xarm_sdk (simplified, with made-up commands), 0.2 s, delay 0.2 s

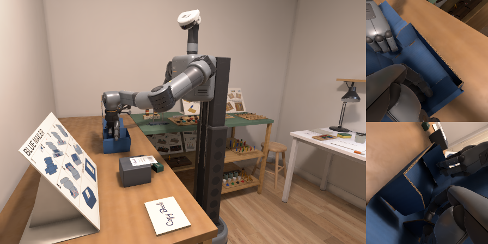R 506 -192 45, 43 -1 -90, 9 100 3, 0, tips 17 37 107, 24 50 108, 6 45 64, -14 43 56. L 481 21 76, 1 43 -90, 4 90 43, 39, tips 16 -15 123, 26 -69 125, 6 -71 125, -13 -41 67. Base. Camera 551 1112 452, -37 -89 -25, -93 37 4
right.set_servo_cartesian([505.9, -192.3, 44.7, 178.0, 25.2, 174.2])
right.set_gripper_position(0)
right.move_thumb(17.4, 36.6, 107.3)
right.move_index(24.2, 50.4, 108.3)
right.move_middle(5.6, 44.9, 63.8)
right.move_ring(-13.6, 43.0, 56.1)
left.set_servo_cartesian([480.8, 20.7, 75.8, 154.6, -0.4, 177.9])
left.set_gripper_position(345)
left.move_thumb(16.5, -14.8, 123.4)
left.move_index(25.5, -69.1, 125.0)
left.move_middle(5.6, -71.5, 125.4)
left.move_ring(-13.1, -40.7, 67.0)
base.move(0.0, 0.0, 0.0)

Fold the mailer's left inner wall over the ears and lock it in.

right.set_servo_cartesian([506.3, -192.5, 41.6, 178.3, 25.0, 174.3])
right.move_thumb(21.5, 53.3, 97.5)
right.move_index(23.2, 36.2, 98.1)
right.move_middle(5.6, 45.0, 63.7)
right.move_ring(-13.4, 42.6, 56.5)
left.set_servo_cartesian([482.2, 18.4, 76.2, 153.2, -0.4, 177.9])
left.set_gripper_position(49)
left.move_thumb(18.5, -40.5, 118.9)
left.move_index(24.4, -55.8, 121.9)
left.move_middle(5.6, -58.9, 120.9)
left.move_ring(-13.1, -40.7, 64.5)
